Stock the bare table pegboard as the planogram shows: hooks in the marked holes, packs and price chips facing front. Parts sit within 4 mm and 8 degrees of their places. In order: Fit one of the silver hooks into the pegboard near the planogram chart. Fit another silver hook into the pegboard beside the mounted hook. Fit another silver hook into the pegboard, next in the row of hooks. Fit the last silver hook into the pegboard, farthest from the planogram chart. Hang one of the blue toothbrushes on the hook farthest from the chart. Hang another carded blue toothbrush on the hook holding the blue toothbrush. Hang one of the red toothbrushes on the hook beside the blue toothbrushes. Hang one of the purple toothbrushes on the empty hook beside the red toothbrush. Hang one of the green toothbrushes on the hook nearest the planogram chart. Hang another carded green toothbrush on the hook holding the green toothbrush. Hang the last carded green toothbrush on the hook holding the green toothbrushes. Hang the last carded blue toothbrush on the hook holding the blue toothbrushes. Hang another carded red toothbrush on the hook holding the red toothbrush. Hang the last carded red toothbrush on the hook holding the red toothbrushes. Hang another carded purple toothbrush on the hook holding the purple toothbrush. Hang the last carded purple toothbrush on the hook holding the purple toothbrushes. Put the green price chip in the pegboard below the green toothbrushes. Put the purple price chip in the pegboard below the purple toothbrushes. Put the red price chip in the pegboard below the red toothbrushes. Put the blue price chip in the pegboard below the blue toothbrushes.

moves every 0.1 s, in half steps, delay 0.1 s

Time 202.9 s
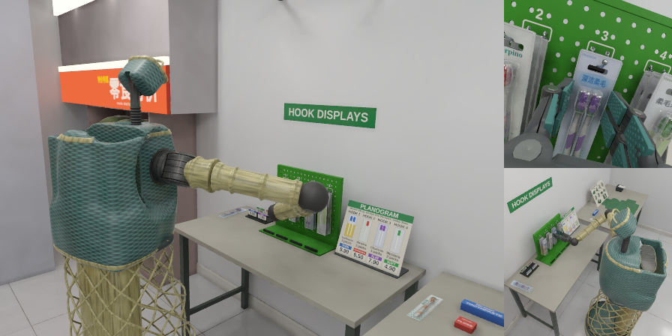C513 R573652715575495566566500425051e553603570

R488498489
R472498476
R445500465497500502500
R421502464493500507500
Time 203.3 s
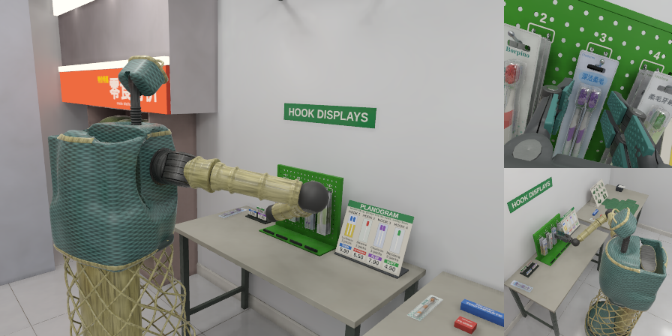C513 R569652711575496566566500425051e553603569

R402504484486500512500
R396506510482500517500
R399510539480500521500
R403514563477500523510e521530592
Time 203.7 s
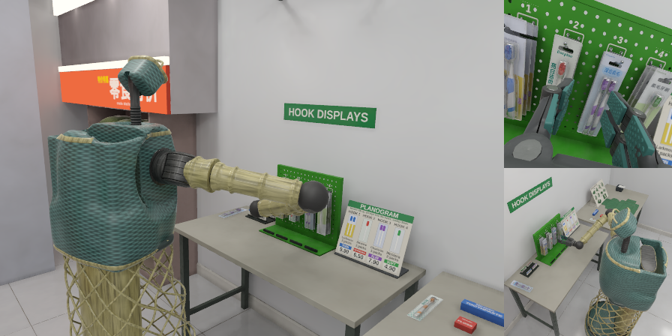C513 R548653709574511566567499425051e553602569

R409514580477500523500e520534616
R414514587477500523500e518528628
R419514591477498523500e509522636
R423516593477498523500e502520639
